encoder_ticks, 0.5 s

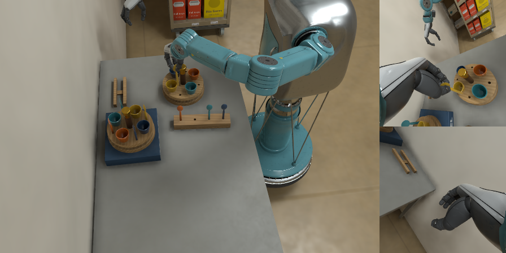R joints 87 38 -67 70 69 -65 10, 673 -255 137, -1 0 -100, 95 32 -1, 44, tips 15 17 125, 21 76 126, 5 76 125. L joints 126 40 -115 97 118 -45 -14, 530 115 196, -1 1 -100, -48 88 1, 1, tips 15 -36 124, 22 -53 125, 4 -52 125. Torso joints 275. Base. Camera 576 1094 1170, -5 -58 -81, -99 12 -2
3040,2484,1287,2840,2838,1304,2166,44,15,17,125,21,76,126,5,76,125,3481,2498,737,3157,3392,1537,1893,1,15,-36,124,22,-53,125,4,-52,125,275,0,0,2048

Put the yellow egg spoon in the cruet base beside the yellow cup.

3042,2484,1287,2841,2838,1303,2167,45,15,17,125,21,76,126,5,76,126,3523,2298,623,3122,3192,1663,2376,0,16,-45,121,21,-47,123,4,-49,124,275,0,0,2048
